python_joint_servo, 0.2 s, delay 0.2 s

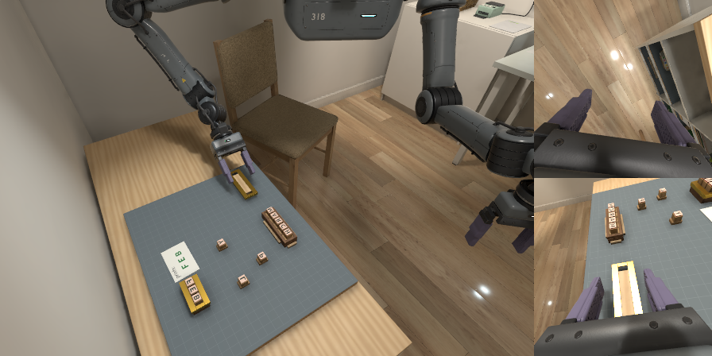R joints 21 84 -98 123 32 -9 -131, 302 -296 70, 67 41 -62, 52 -85 0, 64. L joints 29 2 2 79 25 -106 146, 593 287 134, 8 -10 -99, -13 -99 9, 94. Torso joints 614. Base. Camera 972 -208 710, -71 -1 -70, 0 100 -2
right.servo_j([0.368, 1.465, -1.712, 2.151, 0.555, -0.163, -2.289])
right.gripper.move(0.064)
left.servo_j([0.513, 0.035, 0.035, 1.381, 0.443, -1.846, 2.543])
left.gripper.move(0.094)
torso.move(0.614)
base.move(0.000, 0.000, 0.000)

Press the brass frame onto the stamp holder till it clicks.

right.servo_j([0.348, 1.399, -1.716, 2.070, 0.579, -0.147, -2.286])
